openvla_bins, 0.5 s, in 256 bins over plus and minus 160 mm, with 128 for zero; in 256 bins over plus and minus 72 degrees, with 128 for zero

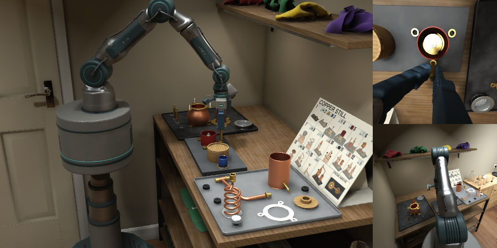R 158 13 1979, 2 93 36, 6 -36 93, 11. Base. Camera 825, -2 -93 -36

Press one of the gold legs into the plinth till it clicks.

126 131 129 128 128 129 0 128 128 128
